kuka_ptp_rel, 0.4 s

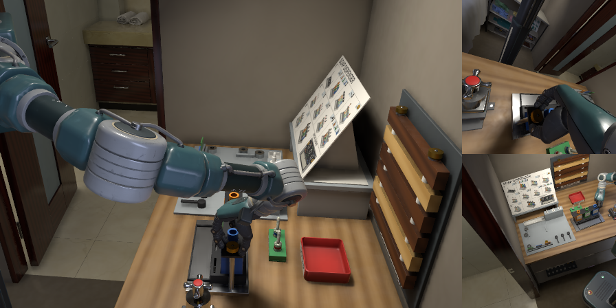R joints 77 64 -101 74 126 -81 -119, 453 -355 141, 1 0 -100, -47 88 0, 34, tips 15 22 124, 24 71 125, 7 72 126, -10 43 58, -22 41 52. Torso joints 857. Base. Camera 124 -987 750, 40 79 -47, 90 -44 2

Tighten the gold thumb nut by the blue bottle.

PTP_REL {A1 3.76, A2 -9.17, A3 -4.77, A4 -0.39, A5 -15.49, A6 -15.23, A7 -31.50}
GRIP(23.0)
SET_thumb({thumb_x -0.1, thumb_y 6.1, thumb_z 0.0})
SET_index({index_x 0.0, index_y -6.2, index_z 0.6})
SET_middle({middle_x 0.0, middle_y -7.0, middle_z 0.0})
SET_ring({ring_x 0.1, ring_y -2.0, ring_z 6.9})
SET_little({little_x 0.5, little_y -0.8, little_z 5.7})
